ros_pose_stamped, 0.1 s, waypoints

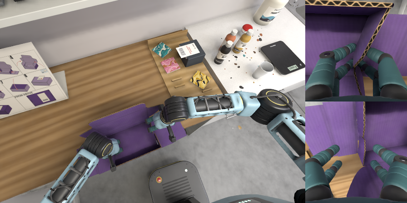R 422 73 992, 10 20 -98, -4 98 19, 62, tips 18 -39 131, 19 39 131, -19 39 131, -19 -39 131. L 382 297 917, 1 0 -100, -11 99 0, 0, tips 19 8 130, 19 -6 130, -19 -7 130, -19 8 130. Base. Camera 276 148 1638, 37 -12 -92, -29 -96 1
right_pose: {position: {x: 0.4221, y: 0.0730, z: 0.9925}, orientation: {x: -0.014, y: 0.994, z: 0.098, w: 0.051}}
right_gripper: {position: 0.0623}
right_thumb: {thumb_x: 0.0184, thumb_y: -0.0390, thumb_z: 0.1309}
right_index: {index_x: 0.0186, index_y: 0.0395, index_z: 0.1306}
right_middle: {middle_x: -0.0186, middle_y: 0.0385, middle_z: 0.1311}
right_ring: {ring_x: -0.0186, ring_y: -0.0386, ring_z: 0.1310}
left_pose: {position: {x: 0.3820, y: 0.2974, z: 0.9170}, orientation: {x: -0.054, y: 0.999, z: 0.002, w: 0.003}}
left_gripper: {position: 0.0000}
left_thumb: {thumb_x: 0.0187, thumb_y: 0.0083, thumb_z: 0.1301}
left_index: {index_x: 0.0186, index_y: -0.0064, index_z: 0.1302}
left_middle: {middle_x: -0.0186, middle_y: -0.0066, middle_z: 0.1303}
left_ring: {ring_x: -0.0186, ring_y: 0.0077, ring_z: 0.1304}
base: {forward: 0.0000, left: 0.0000, turn_left: 0.000}

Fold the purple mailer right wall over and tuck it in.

right_pose: {position: {x: 0.4163, y: 0.0538, z: 1.0025}, orientation: {x: 0.018, y: 0.983, z: 0.176, w: 0.052}}
right_gripper: {position: 0.0634}
right_thumb: {thumb_x: 0.0185, thumb_y: -0.0390, thumb_z: 0.1312}
right_index: {index_x: 0.0186, index_y: 0.0404, index_z: 0.1307}
right_middle: {middle_x: -0.0186, middle_y: 0.0392, middle_z: 0.1313}
right_ring: {ring_x: -0.0186, ring_y: -0.0392, ring_z: 0.1311}
left_pose: {position: {x: 0.3820, y: 0.2974, z: 0.9050}, orientation: {x: -0.054, y: 0.999, z: -0.002, w: 0.001}}
left_thumb: {thumb_x: 0.0190, thumb_y: 0.0004, thumb_z: 0.1270}
left_index: {index_x: 0.0186, index_y: 0.0052, index_z: 0.1249}
left_middle: {middle_x: -0.0186, middle_y: 0.0052, middle_z: 0.1256}
left_ring: {ring_x: -0.0186, ring_y: -0.0046, ring_z: 0.1256}
base: {forward: 0.0004, left: 0.0000, turn_left: 0.000}
